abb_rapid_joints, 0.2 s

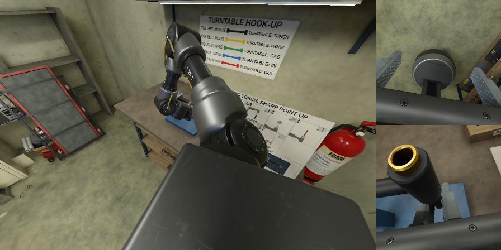R joints -58 134 -1 120 -73 -26 78, 295 -676 947, -15 -78 -61, -98 19 0, 13. L joints 119 -3 -127 60 -72 44 150, 628 85 1103, 0 0 -100, 0 -100 0, 110. Torso joints 743. Base. Head -66 43. Camera 85 -77 1444, 30 -67 -68, -91 -41 0
T_ROB_R: MoveAbsJ [-58.0,133.8,-0.6,120.3,-73.2,-26.1,77.7], vmax, fine, tool0;
T_ROB_R: g_MoveTo 12.9;
T_ROB_L: MoveAbsJ [119.5,-3.2,-126.8,59.5,-72.0,44.3,150.1], vmax, fine, tool0;
T_ROB_L: g_MoveTo 110.0;
Set_torso [742.5];
Set_base [0.0,0.0,0.0];
Set_head [-65.9,43.1];

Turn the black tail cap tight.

T_ROB_R: MoveAbsJ [-60.2,138.0,1.4,123.3,-74.0,-23.7,83.7], vmax, fine, tool0;
T_ROB_R: g_MoveTo 11.9;
T_ROB_L: MoveAbsJ [119.6,-2.6,-126.5,60.2,-72.0,43.9,150.2], vmax, fine, tool0;
Set_head [-65.8,43.0];
